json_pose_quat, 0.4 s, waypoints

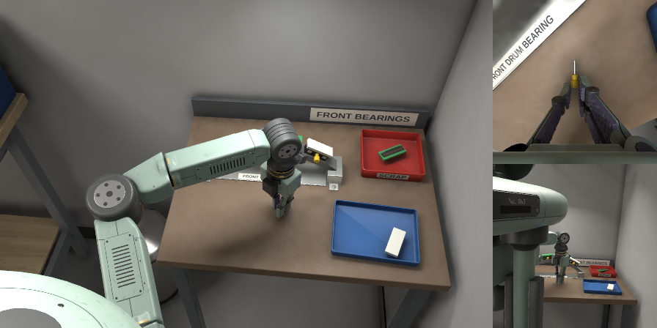R 749 62 871, 0 0 -100, -24 -97 0, 12. Camera 156 -233 1837, 53 35 -77, 51 -86 -4
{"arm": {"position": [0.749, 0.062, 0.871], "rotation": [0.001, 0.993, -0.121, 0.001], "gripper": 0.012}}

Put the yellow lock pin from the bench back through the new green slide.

{"arm": {"position": [0.752, 0.063, 0.911], "rotation": [-0.001, 0.998, -0.055, -0.003], "gripper": 0.000}}
